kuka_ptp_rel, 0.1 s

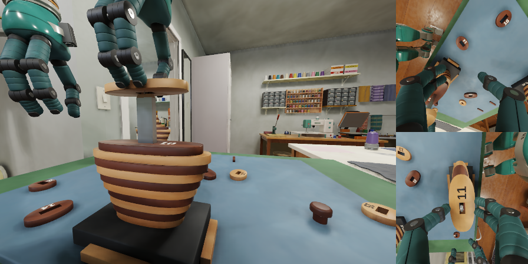R joints 142 36 -86 95 124 -83 -81, 378 69 1087, -1 2 -100, -97 23 1, 43, tips 0 -30 145, 12 30 146, -12 30 146. L joints 92 82 -43 115 -69 99 80, 422 234 1056, 2 -16 -99, 94 33 -3, 59, tips 0 39 145, 12 -37 147, -12 -37 146. Torso joints 433. Base. Head 0 5. Camera 195 0 1033, 100 0 -9, 0 -100 0

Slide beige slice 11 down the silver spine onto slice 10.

R: PTP_REL {A1 -1.11, A2 -0.25, A3 -0.48, A4 1.26, A5 -1.25, A6 1.39, A7 0.84}
R: GRIP(28.1)
L: GRIP(59.7)
